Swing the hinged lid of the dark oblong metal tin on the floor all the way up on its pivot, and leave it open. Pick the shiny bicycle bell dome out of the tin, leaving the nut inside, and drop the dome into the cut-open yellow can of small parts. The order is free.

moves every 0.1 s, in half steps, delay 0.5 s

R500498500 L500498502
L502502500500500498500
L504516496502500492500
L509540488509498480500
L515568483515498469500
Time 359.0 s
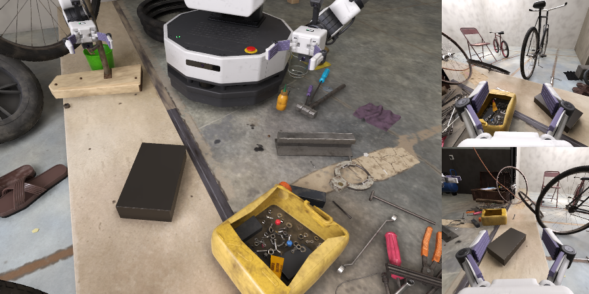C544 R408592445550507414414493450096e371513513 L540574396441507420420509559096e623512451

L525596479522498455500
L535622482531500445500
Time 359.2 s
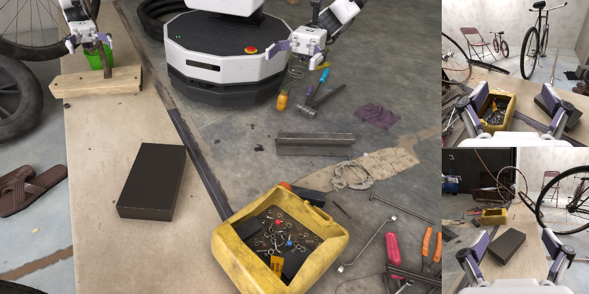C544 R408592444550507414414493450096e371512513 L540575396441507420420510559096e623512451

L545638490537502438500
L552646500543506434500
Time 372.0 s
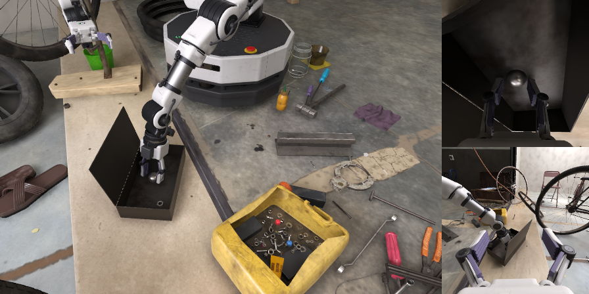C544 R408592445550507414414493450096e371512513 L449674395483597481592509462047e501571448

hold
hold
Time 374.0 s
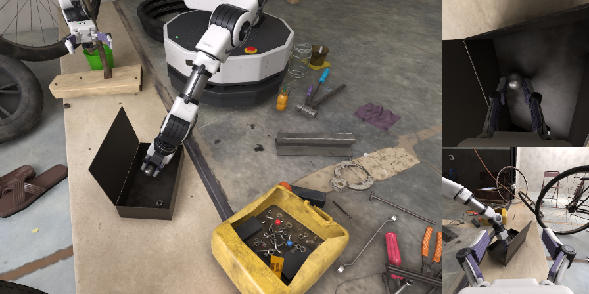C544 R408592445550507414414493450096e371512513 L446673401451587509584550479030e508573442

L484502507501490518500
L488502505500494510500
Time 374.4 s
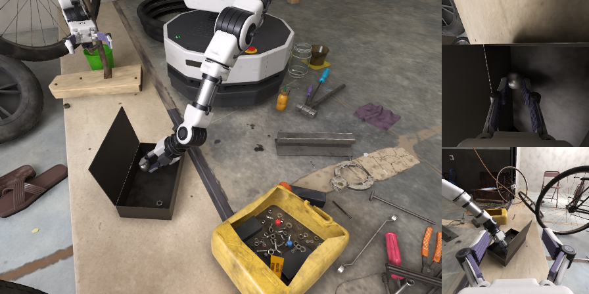C544 R408592445550507414414493450096e371512513 L444673404427568509567573492027e512574440

hold
hold
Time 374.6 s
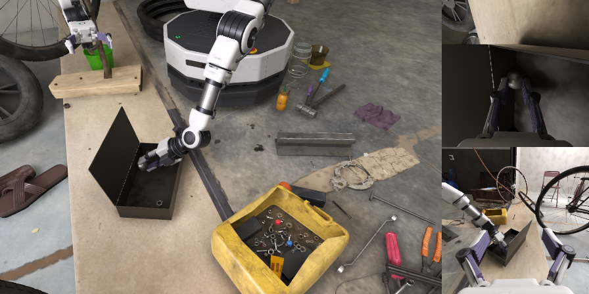C544 R408592445550507414414493450096e371512513 L442673405420560505560580496027e513577440

hold
L496500504500500500510
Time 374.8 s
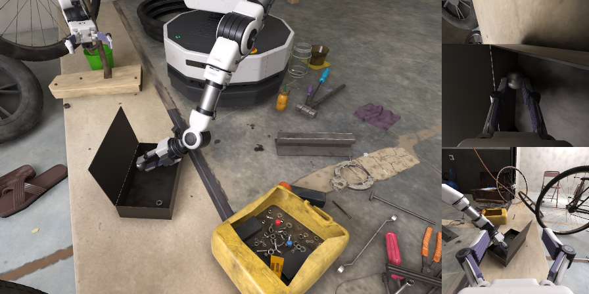C544 R408592445550507414414493450096e371512513 L441673405419559504558581497027e513578441

L494500504500500498506
L492498504
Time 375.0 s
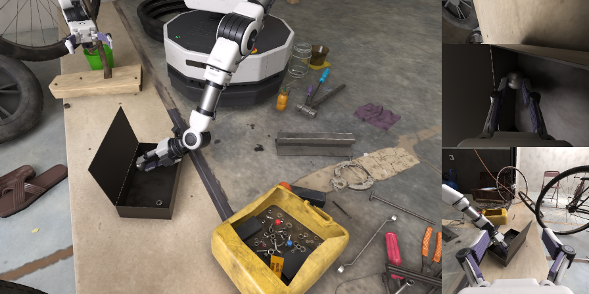C544 R408592445550507414414493450096e371512513 L441673405419558505558581497027e513578441

L494498504500502500500
L494496504
L494498504
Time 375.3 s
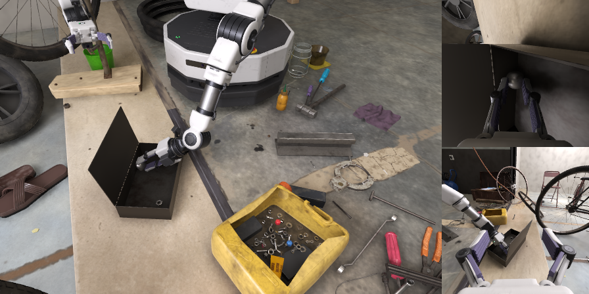C544 R408592445550507414414493450096e371512513 L441673405419558505558581497027e513578441

L498496502
L506492502
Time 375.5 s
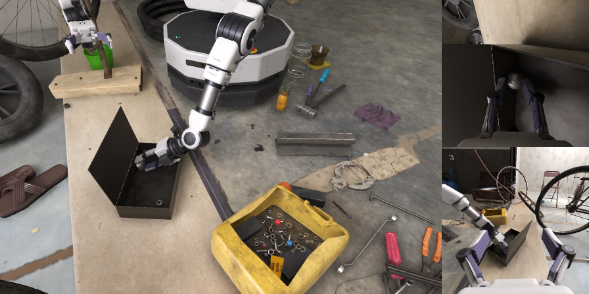C544 R408592445550507414414493450096e371512513 L441673405419559505559581497032e513578441

L518480501
L526472499
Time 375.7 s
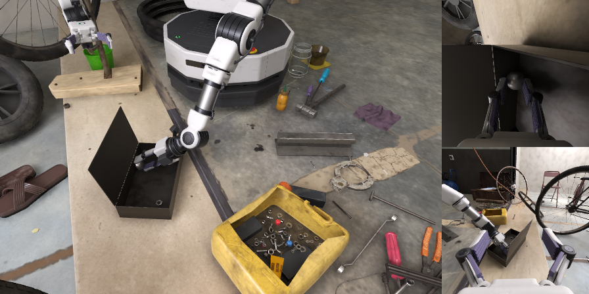C544 R408592445550507414414493450096e371512513 L440672405419559505559581497033e513578441

L520476497
L508490498500500500500
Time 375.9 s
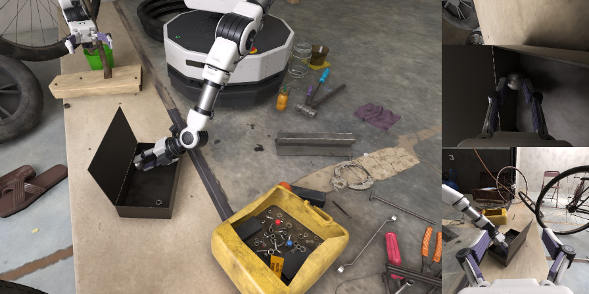C544 R408592445550507414414493450096e371512513 L439672405419559505559581497033e513578441

hold
hold
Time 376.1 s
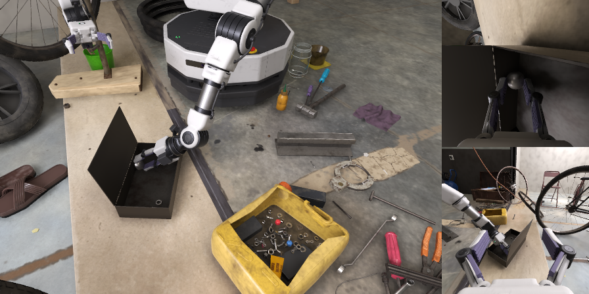C544 R408592445550507414414493450096e371512513 L440672406419559505559581497033e513577441

hold
L500496502508492498517
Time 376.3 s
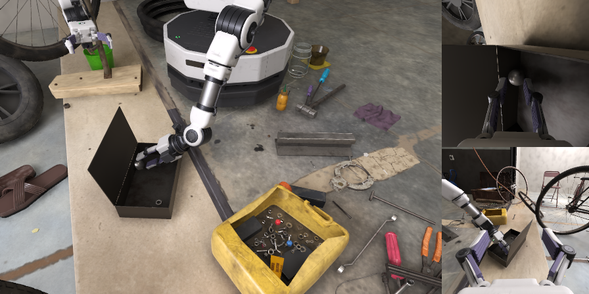C544 R408592445550507414414493450096e371512513 L443669405419559505559581496033e513573439

L500494502516482497500
L498492500528472493500
L496492500540462492500
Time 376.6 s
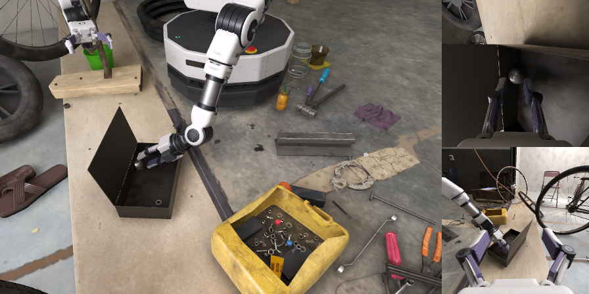C544 R408592445550507414414493450096e371512513 L443668405419559505559581497033e513571438

L494490502548454492500
L494488502551450490500
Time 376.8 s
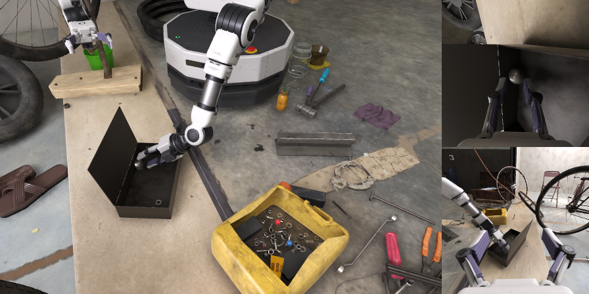C544 R408592445550507414414493450096e371512513 L443668405419559505559581497033e513571438

L496490502551450488500
L496492502551450490500
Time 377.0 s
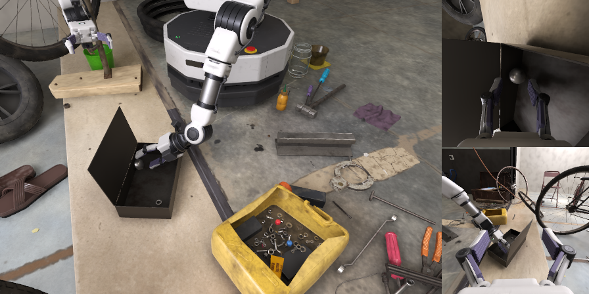C544 R408592445550507414414493450096e371512513 L443668405420560502560579512050e512569438

L496500502551450490500
L496506500552452490500
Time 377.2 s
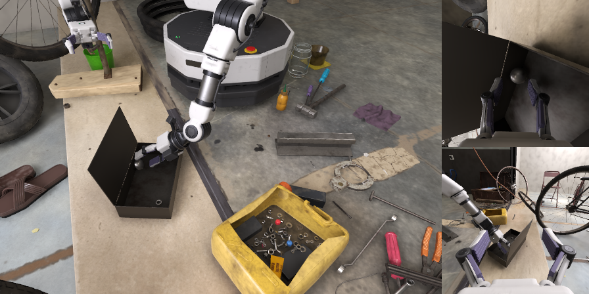C544 R408592445550507414414493450096e371512513 L443667405421562501560575528050e511568439

L498508500552452490500
L498510502552452490500
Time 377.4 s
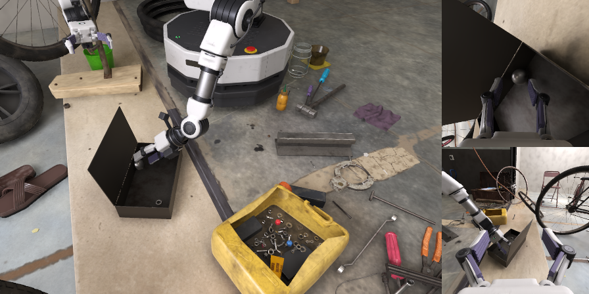C544 R408592445550507414414493450096e371512513 L442666405424565499555566551050e509565439

L498512502551454490500
L496512502544458492500
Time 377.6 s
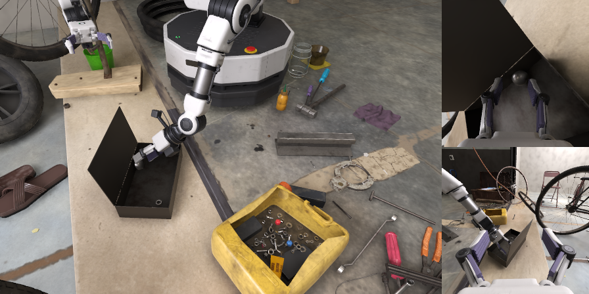C544 R408592445550507414414493450096e371512513 L441666405427568497543550575050e507562440

L490520502530470493500
L484526501516484497500
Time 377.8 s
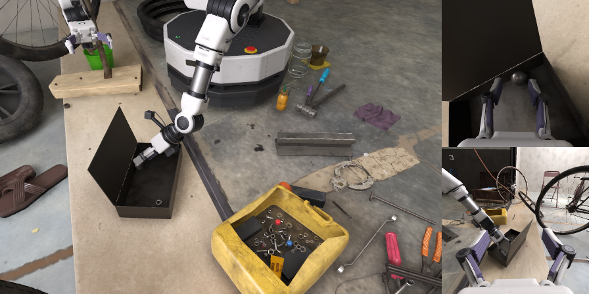C544 R408592445550507414414493450096e371512513 L441667405429571498535537586050e507562440

L484528503
L486522501502498500500
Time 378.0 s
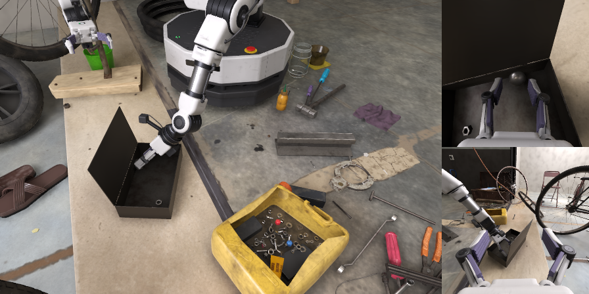C544 R408592445550507414414493450096e371512513 L441668405432573499520520596050e506563441

L492512500
hold
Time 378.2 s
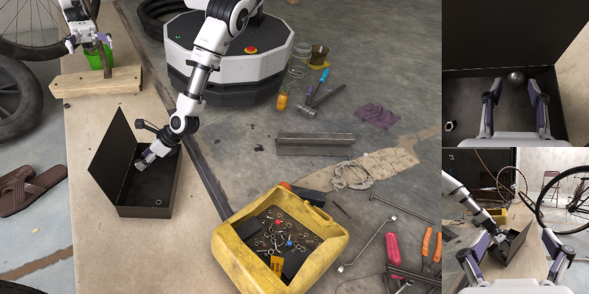C544 R408592445550507414414493450096e371512513 L440670405434575501505503600050e506567442

L500500502
hold
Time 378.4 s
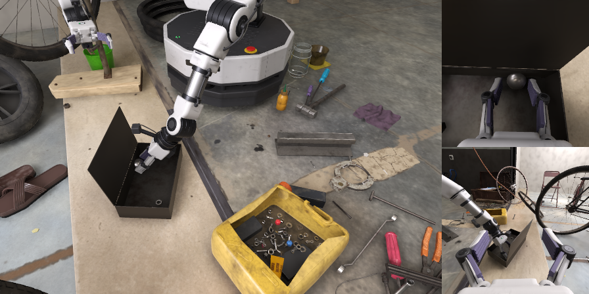C544 R408592445550507414414493450096e371512513 L439673405435576502503500600050e507569442

hold
L500500502500500502490
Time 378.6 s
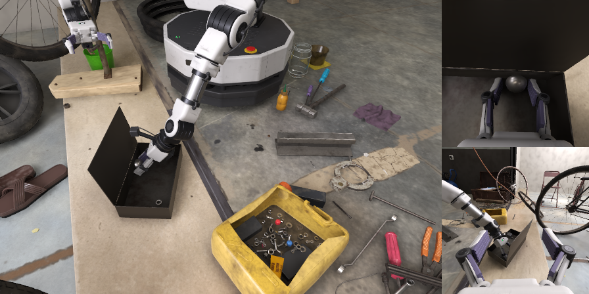C544 R408592445550507414414493450096e371512513 L437675406435576502503500600050e507574444

L500500502500500502490
L502500502500500500490
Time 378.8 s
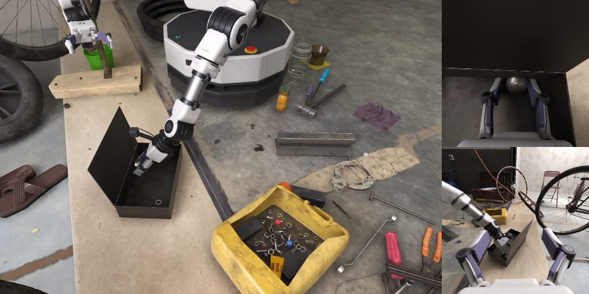C544 R408592445550507414414493450096e371512513 L437675405435576502502500600050e507575444

L502502504500500500460
hold
hold
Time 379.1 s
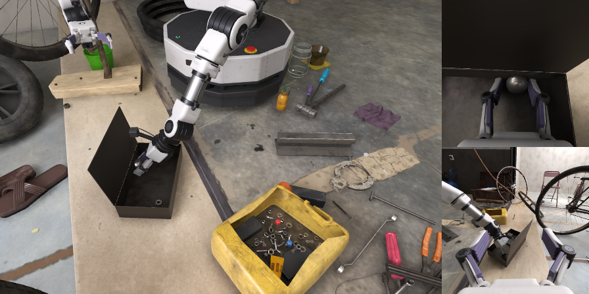C544 R408592445550507414414493450096e371512513 L437675405435576501502500600050e507575444

L500502504
hold
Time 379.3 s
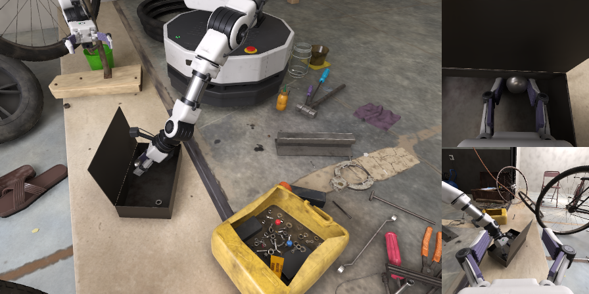C544 R408592445550507414414493450096e371512513 L437675405434575501502500600040e507575444

hold
hold
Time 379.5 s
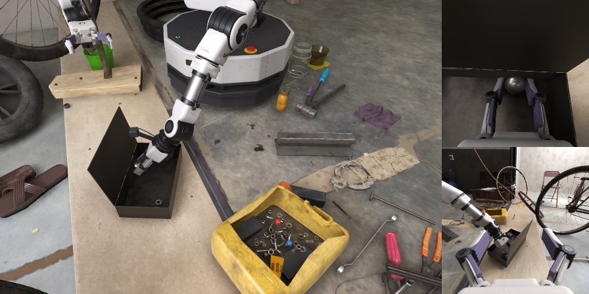C544 R408592445550507414414493450096e371512513 L437675405434575501502501600039e507575444

L510488504
L522470503
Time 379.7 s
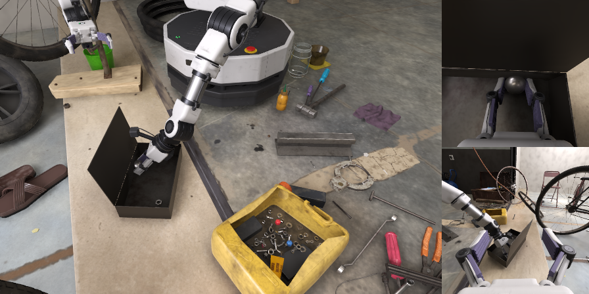C544 R408592445550507414414493450096e371512513 L437675405434575501502501600037e507575444

L532440499
L540418500
L548408492504498498500
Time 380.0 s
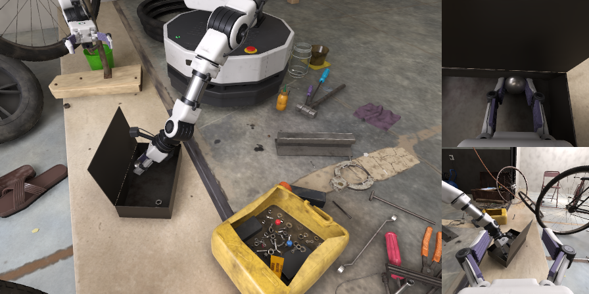C544 R408592445550507414414493450096e371512513 L437675405434575501502501600037e507575444

L559410483506494494500
L570424465510486490500
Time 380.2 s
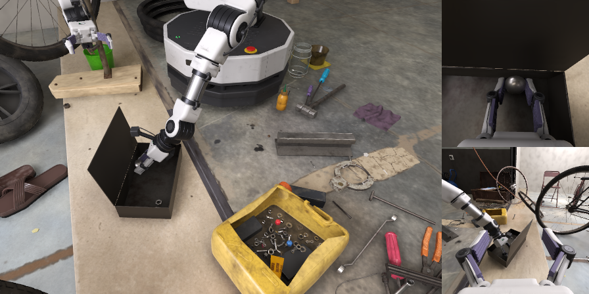C544 R408592445550507414414493450096e371512513 L438674406434575501502500600037e507574444

L576442449513478487500
L583454440513472485500
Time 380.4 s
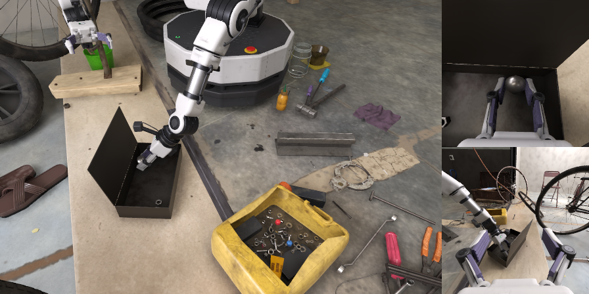C544 R408592445550507414414493450096e371512513 L441668405434575500502501600037e506565441

L583460436511470484500
L585462434511468484500
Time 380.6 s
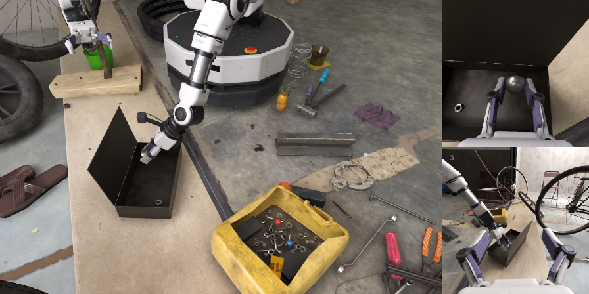C544 R408592445550507414414493450096e371512513 L448656404435576500499499600037e507548438

L587466434509466484500
L589468432509464486500
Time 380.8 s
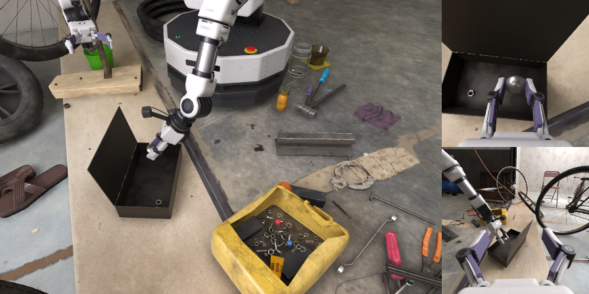C544 R408592445550507414414493450096e371512513 L454652400438578499494496600037e508544437

L587472432507464486500
L587478432505464488500
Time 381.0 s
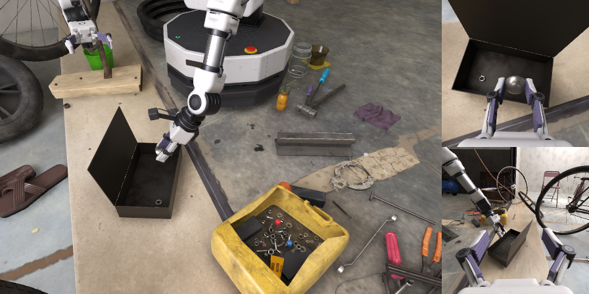C544 R408592445550507414414493450096e371512513 L464647392443582496481492598037e515536433

L589480430501462488500
L589486430498462490500
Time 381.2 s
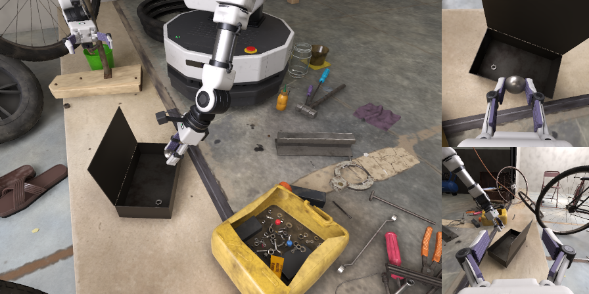C544 R408592445550507414414493450096e371512513 L470644387447584494473490596037e517534432

L591490428498462492500
L591496430496460492500
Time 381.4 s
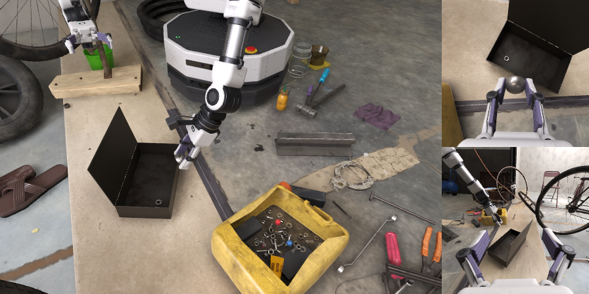C544 R408592445550507414414493450096e371512513 L481641379452587489458488590037e525530429

L591500430494460492500
L589504430492462494500
